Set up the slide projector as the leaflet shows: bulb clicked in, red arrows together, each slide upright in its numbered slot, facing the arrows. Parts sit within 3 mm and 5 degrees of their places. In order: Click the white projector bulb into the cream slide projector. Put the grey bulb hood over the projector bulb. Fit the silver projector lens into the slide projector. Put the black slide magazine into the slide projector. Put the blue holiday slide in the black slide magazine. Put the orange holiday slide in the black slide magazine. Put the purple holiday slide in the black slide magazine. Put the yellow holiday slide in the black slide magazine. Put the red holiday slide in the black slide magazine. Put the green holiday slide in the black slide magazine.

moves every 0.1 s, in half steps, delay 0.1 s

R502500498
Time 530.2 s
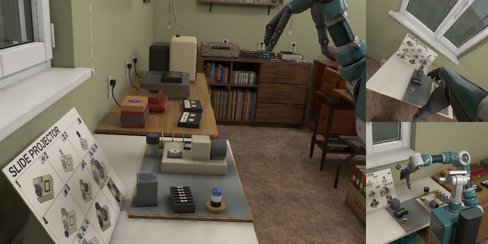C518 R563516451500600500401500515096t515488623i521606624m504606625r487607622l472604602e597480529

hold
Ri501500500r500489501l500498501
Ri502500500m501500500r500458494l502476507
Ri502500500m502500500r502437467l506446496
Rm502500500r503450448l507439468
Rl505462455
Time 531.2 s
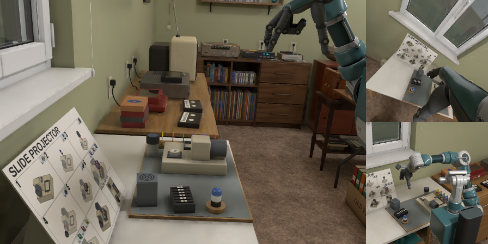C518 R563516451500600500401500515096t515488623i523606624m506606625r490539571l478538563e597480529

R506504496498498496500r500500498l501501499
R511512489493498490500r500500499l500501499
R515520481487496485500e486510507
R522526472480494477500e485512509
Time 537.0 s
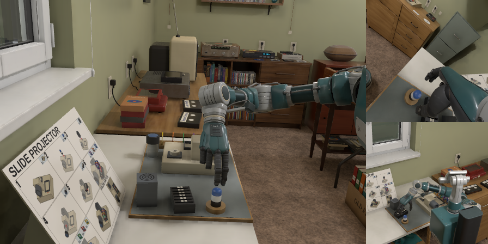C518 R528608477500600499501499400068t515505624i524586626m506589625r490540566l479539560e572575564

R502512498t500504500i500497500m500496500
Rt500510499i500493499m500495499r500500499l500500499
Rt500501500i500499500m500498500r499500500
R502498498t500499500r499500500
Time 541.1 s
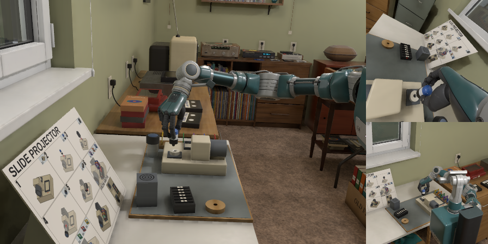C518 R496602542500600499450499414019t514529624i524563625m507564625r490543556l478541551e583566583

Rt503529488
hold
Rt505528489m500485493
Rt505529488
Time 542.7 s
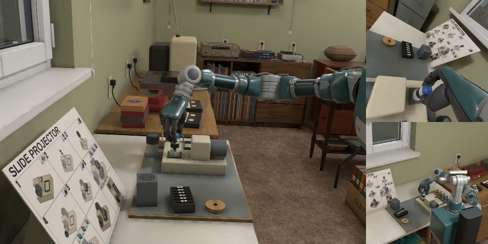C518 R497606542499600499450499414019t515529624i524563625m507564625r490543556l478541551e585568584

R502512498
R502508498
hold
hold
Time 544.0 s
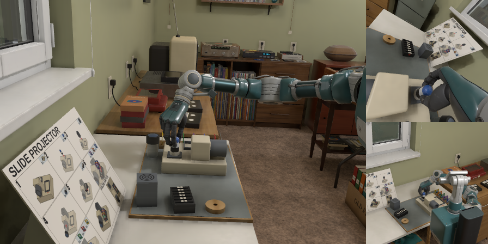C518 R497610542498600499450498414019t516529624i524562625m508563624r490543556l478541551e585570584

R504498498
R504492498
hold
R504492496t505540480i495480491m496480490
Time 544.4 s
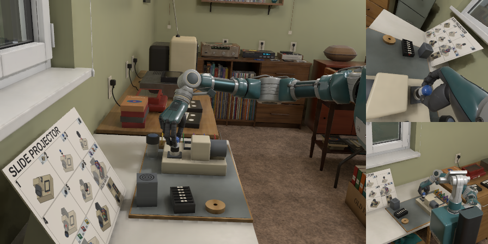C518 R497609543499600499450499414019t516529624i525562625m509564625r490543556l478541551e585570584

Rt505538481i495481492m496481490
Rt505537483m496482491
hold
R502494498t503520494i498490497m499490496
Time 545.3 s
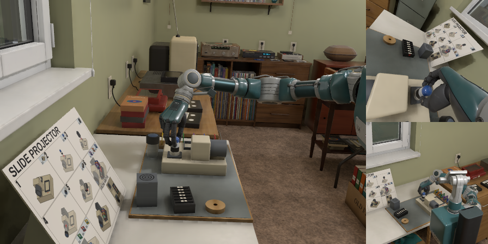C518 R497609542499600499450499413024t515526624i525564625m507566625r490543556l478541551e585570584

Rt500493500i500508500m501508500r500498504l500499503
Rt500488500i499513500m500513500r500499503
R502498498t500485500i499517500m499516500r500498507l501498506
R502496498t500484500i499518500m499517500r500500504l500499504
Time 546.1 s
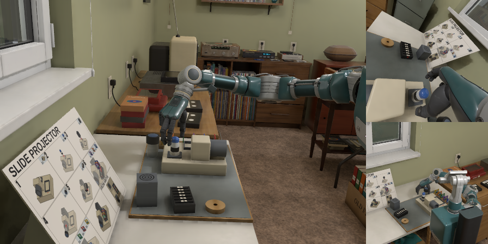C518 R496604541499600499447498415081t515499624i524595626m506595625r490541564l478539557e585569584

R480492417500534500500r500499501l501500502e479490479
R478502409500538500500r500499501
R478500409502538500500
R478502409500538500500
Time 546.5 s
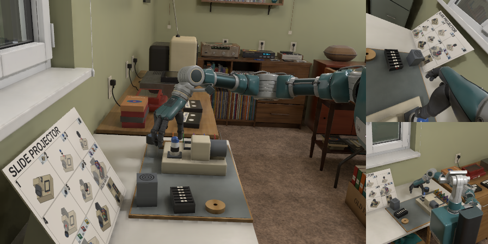C518 R492602525499600499429499429084t514497624i524596626m506596625r490541565l479539560e580566580

R478500411500538500500
R478500411500540500500
R478500411502540500500
R478502409500538500500
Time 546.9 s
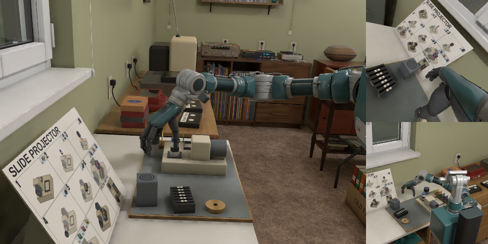C518 R487602507500600499413500451084t514497624i524596626m506596625r490540566l479539560e573565571

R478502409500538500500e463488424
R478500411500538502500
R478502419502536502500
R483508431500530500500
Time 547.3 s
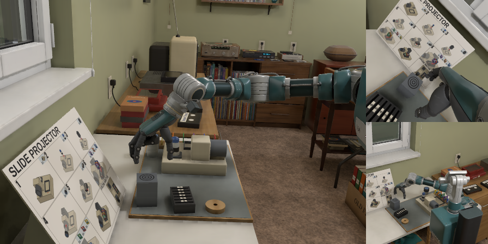C518 R481603490500600499403500475084t514497624i524596626m506596625r490540566l479539560e565563556

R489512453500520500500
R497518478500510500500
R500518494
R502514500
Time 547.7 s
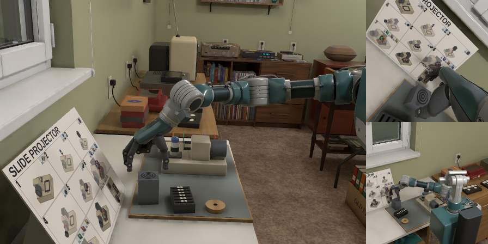C518 R479606482500600499401500487084t514497624i524596626m506596625r490540566l479539560e562563545

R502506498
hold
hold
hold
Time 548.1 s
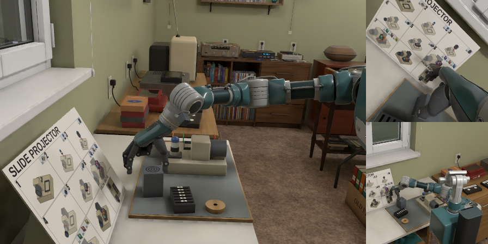C518 R479607482500600499401500487084t514497624i524596626m506596625r490540566l479539560e562564544

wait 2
R508490530500496500500
R512482561498494500500
R513484577498492500500e521494573
R512492563498494500500e520496559
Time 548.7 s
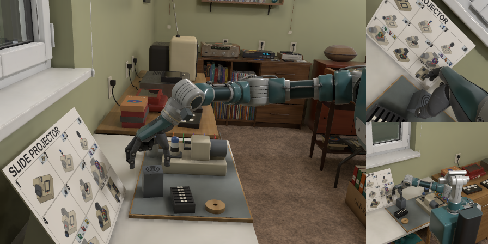C518 R480605490500600499401500485084t515497624i524596626m506596625r490540566l479539560e564564550

R508504536500496500500
R505514512500498500500
R502516498
hold
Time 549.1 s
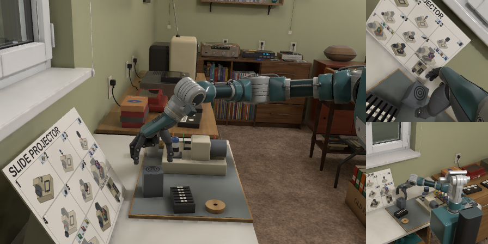C518 R482606496500600498402499482084t515497624i524596626m506596625r490540566l479539560e567564558

R502502500
hold
R502500498
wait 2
R502522498502500500500t500506500i500495500m500494500
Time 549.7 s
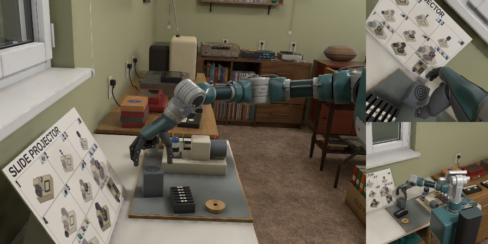C518 R482607496500600498402500482084t515497624i524596626m506596625r490540566l479539560e567565558

R502544496t500511500i500490500m500489500
R504556496502500500500t500512500i500489500m500488500
R504544496t500511500i500489500m500488500
R502526498t501504500i500499500m500498500
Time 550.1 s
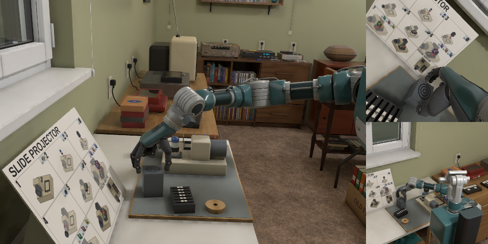C518 R482614496500600499402500482065t515507624i524587626m506586625r490540566l479539560e567569557

Rt501518498i499492499m500491498r500500498l500500498
Rt503535492i498484498m499484496r500500497
Rt504545485i498477496m499477493l501500497
R502498498t504543486r500500497
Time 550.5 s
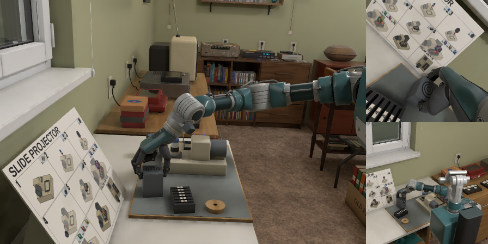C518 R482618496500600499402500482053t515514624i523582625m506582625r490540564l479539558e567570557

Rt503543486i499475496m500475493r500500497l501501498
Rt502537489i499479497m500478495l500500498
Rt501530493i499483498m500482497r500500497l500500498
Rt500523496i499488499m499487498l500500498
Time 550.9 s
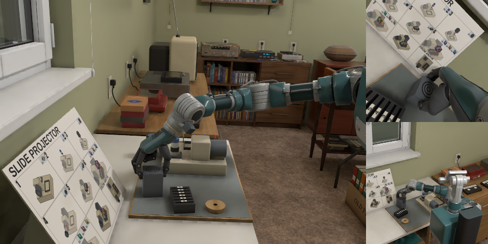C518 R482618496500600499402500482052t515515624i524581625m507581625r490540561l479540555e567570557

R502484502502498500500t500514498i499492499m500491498r500501497l500501498
R505458508502494500500t500510499i500494500m500493499l500501498
R507442518500486502500t500508499i500496500m500494499l500501498
R512448529500474502500t500510499m500493499r499501499
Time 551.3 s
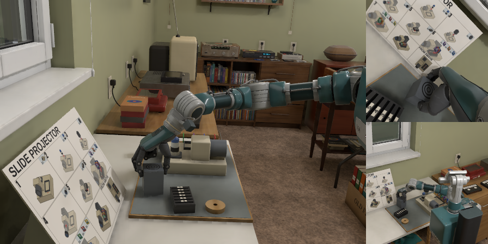C518 R482614497500600500402500480053t515513625i524581625m507581626r490541558l479541553e567569558

R515460539500464500500t501517498i499493499m499490498
R515466543500460500500t502527495i499488498m499486496
R515468543500460498500t503534492i499484497m499482495r500501500e519484539
R515468543500462498500t502533492i499485498m500483496
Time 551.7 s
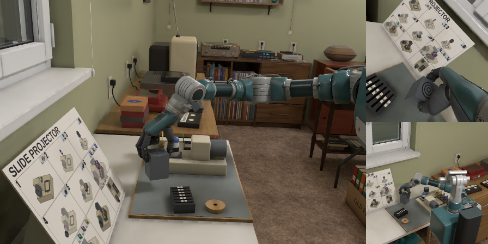C518 R484606504499600500409499459053t514513624i524581625m506581625r490542557l478541552e571566566

R515468543500462500500t502531493i499486498m500484496r500501499l500501500
R517468545500462500500t502529494i499487499m500485497
R517468545500460500500t502526495i499489499m499487497
R515468543500460498500t501521497i499491499m499489498l500500499
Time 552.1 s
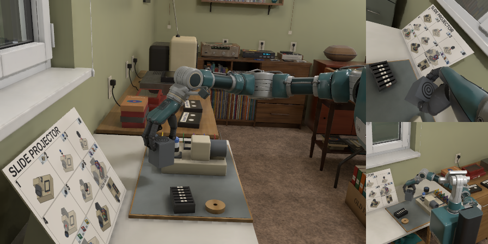C518 R487599513500600500423500437052t514513624i524580625m507580625r490543556l478542551e574563572

R515468543500460498500t501517497i499492499m499490498
R515468543500460500500t501515498i499493499m500491498
R515468543500460500500t501514498i499494499
R517470545500462500500t501519497i499492499m500490498
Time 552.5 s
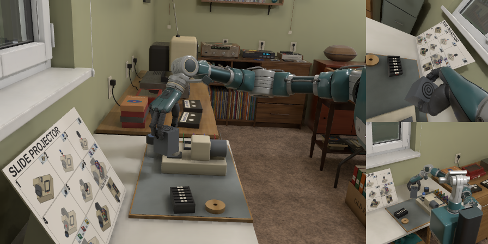C518 R490593523500600500443500418053t514513624i524581625m506581625r490543556l478542551e575562575

R517472543500462500500t502525496i499489499m500487497
R517478543500462500500t502528495i499487499m500486497
R515486541500460500500m500485497
R515494541500460500500
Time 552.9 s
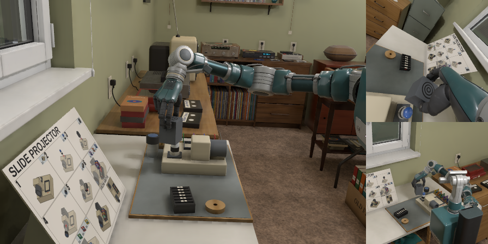C518 R493588532500600499467499406052t515513624i523581625m507581625r490543556l478542551e575559574

R515502539502462500500t502527495i499488499m499486497
R515510537502464500500t502525496i499489499m499487497
R510528527502472500500t501523496i499490499e489494483
R507554516500484500500t501522496m500488497
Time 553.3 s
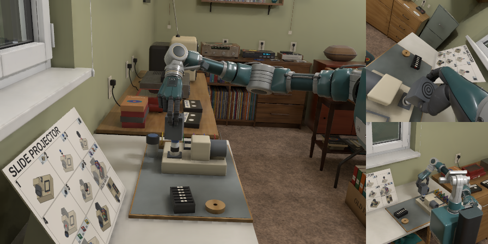C518 R496588540500600500493500400052t515513624i523581626m506580625r490543556l478542551e573557572

R505560508
R504548504t501521497i500491499
R504524500
R504512496
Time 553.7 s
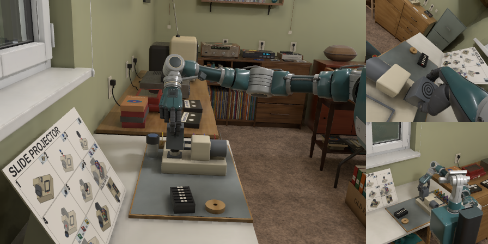C518 R497599543500600499500499400053t515513624i524581626m506580625r490543556l478542551e573561571

R502504496
hold
hold
hold
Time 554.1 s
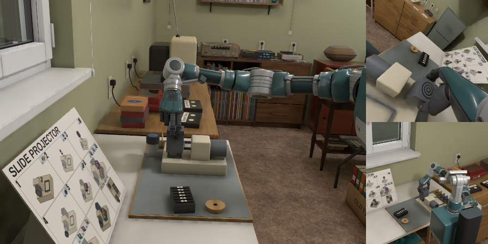C518 R497601543500600500500500400053t515513624i524580626m506580625r490543556l478542551e573562571

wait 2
R496502502496500494500
R490506507491500489500
R487508509489500487500
R492506505491500489500
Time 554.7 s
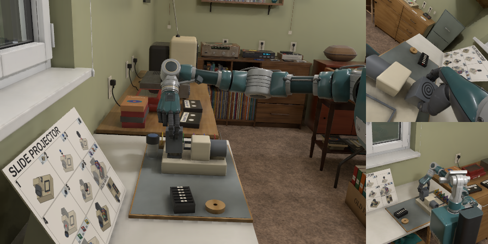C518 R495602544505600495500495400053t515513624i524580626m506580625r490543556l478542551e570561567

R500508502
R504508498498500498500t501523497i499491499
R506508500
R508504495
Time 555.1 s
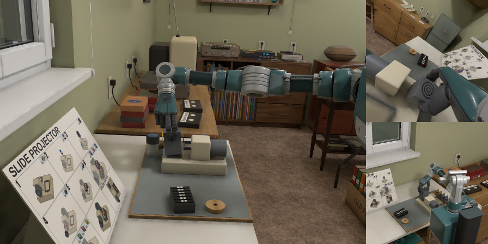C518 R494604545509599491500491400053t515513625i524580626m506580625r490543556l478542551e566557558

R510500493
R511500491t502524496i499490499
R511498491502502502500
R511500491
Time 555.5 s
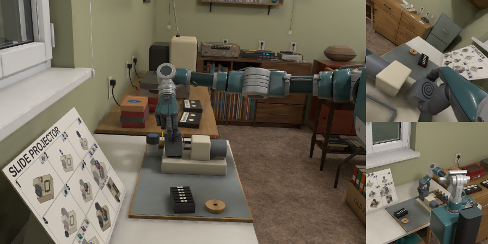C518 R495604544509599492500492400053t515513625i524580626m506580625r490543556l478542551e567559560

R509502491506500506500
R511504489509500509500
R511504489511500511500
R511506491509500511500
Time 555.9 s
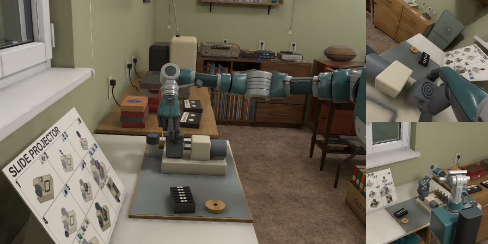C518 R496605543504600497499497400053t515513625i524580626m506580625r490543556l478542551e570563567

R506506494
R502506498
hold
hold
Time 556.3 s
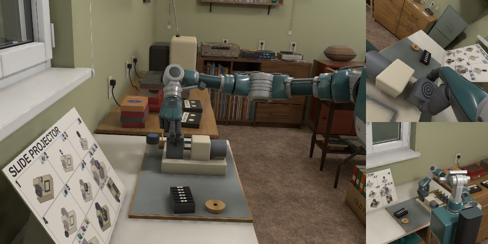C518 R497606542500600500500500400053t515513625i524580626m506580625r490543556l478542551e573565571

Rt501525495m499487497
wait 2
R502498498502500500500t500513499i500494500m500493499
R502496498t500500501i500499500m501500500
Rt500499500i500501500m500501500
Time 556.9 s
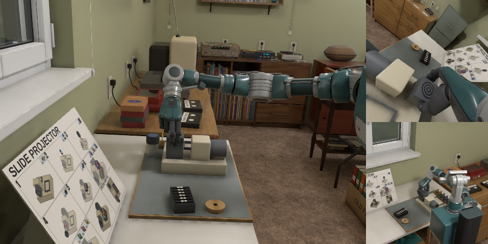C518 R497606542501600500500500400053t515512625i524581626m506581626r490543556l478542551e573565570

R504498498t500499500i500502500m500502500
Rt500499500i500502500m500502500
Rt500498500i500503500m500503500
Rt500493500i500508500m500508500r500499504l501499503
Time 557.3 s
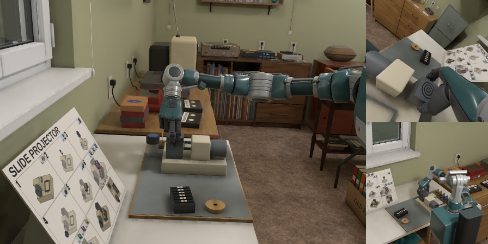C518 R497606542501600500500500400058t515510625i524583626m506583626r490543556l478542551e573564571

R502492500t500492500i500508500m500508500l500499503
R498472502498504500500r500497504l501498506
R496452506496510498500r500499505l500499503
R493458509492522495500r500499505e500480504
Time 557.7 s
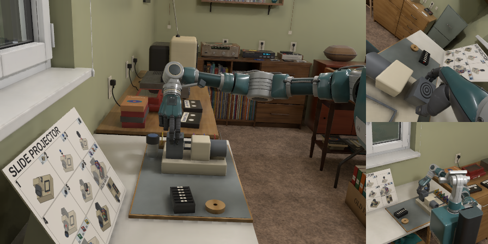C518 R496603543501600499498499400074t515502625i524591626m506591626r490540560l478540555e573564571

R491480513487532493500r500500504l500500502e505492512
R489498515485536491500
R489500515485536491500r500500502
R489500515485536491500r500500501l501500502
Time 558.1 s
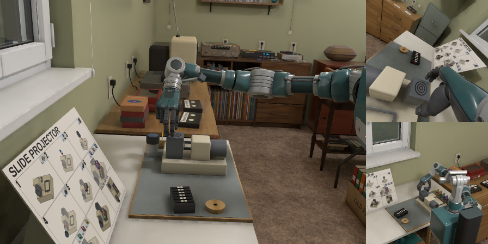C518 R494599545505599490477491403075t515501625i524591626m506591626r490540565l478540558e574562573

R489500515485538491500
R487500515483538491500
R487500517485538491500l500499501
R487500517485536491500
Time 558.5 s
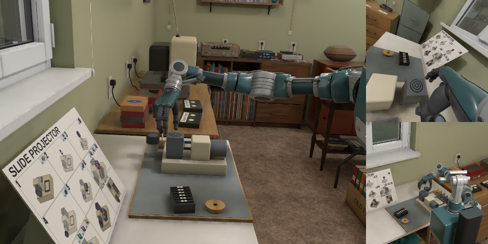C518 R491599549507597477452484414075t515501625i524591626m506591626r490540566l479540559e577564576

R489500515485536493500
R489502517485538491500
R489500517485538491500
R489500517485538491500
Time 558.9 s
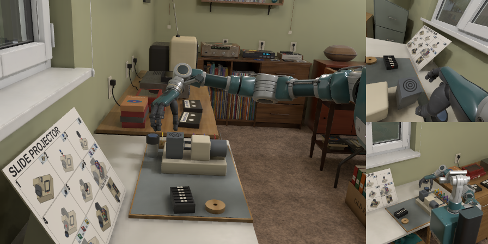C518 R488600552506594466430479431075t515501625i524591626m506591626r490540566l478539560e580568580

R489502515485536493500e521510521
R489502515485536493500
R489502515483536491500
R489500515483538491500
